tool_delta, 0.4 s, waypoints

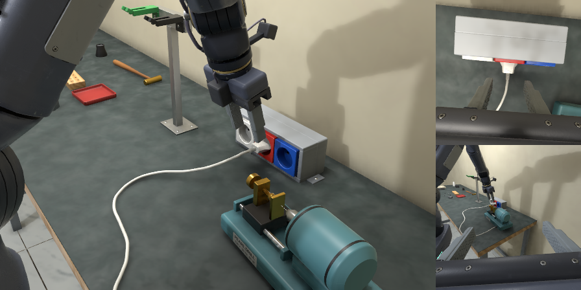R 99 179 -47, 13 12 98, 98 -15 -11, 110. L 50 366 687, 23 96 16, 58 0 -81, 50. Camera 453, 0 50 86, 100 1 0

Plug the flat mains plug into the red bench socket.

R500500499500500500500 L475500432500500500500
